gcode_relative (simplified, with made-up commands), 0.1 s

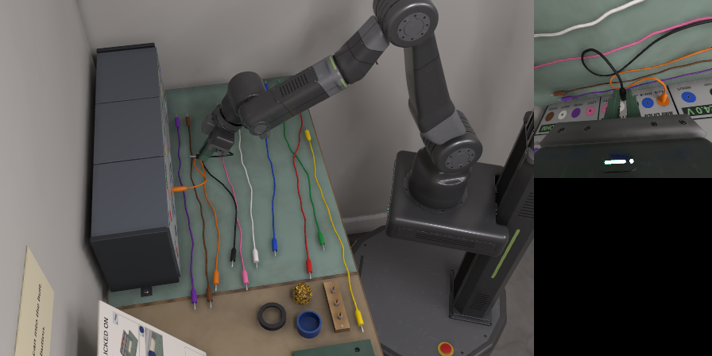R 636 161 68, 49 11 -87, -22 97 0, 10. Base. Camera 263 1071 1130, 15 -63 -77, -97 -22 -1

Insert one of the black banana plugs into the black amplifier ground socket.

G91 G1 X7.9 Y4.6 Z-4.6 A-0.2 B-0.2 C2.2 S0.1
